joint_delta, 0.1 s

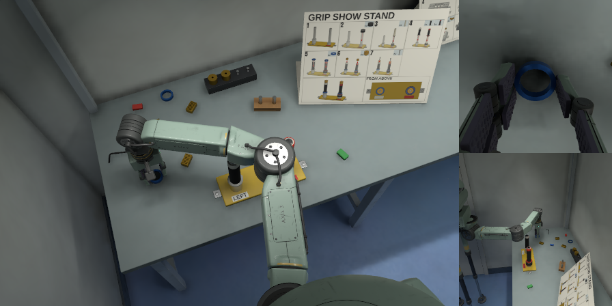R joints 23 94 -87 86 -86 93 -117, 763 198 833, -1 1 -100, 1 -100 -1, 43. Torso joints 617. Base. Camera 186 81 1893, 47 -10 -88, -32 -95 -6

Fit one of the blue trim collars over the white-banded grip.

R524526526521527525501491 B500500500
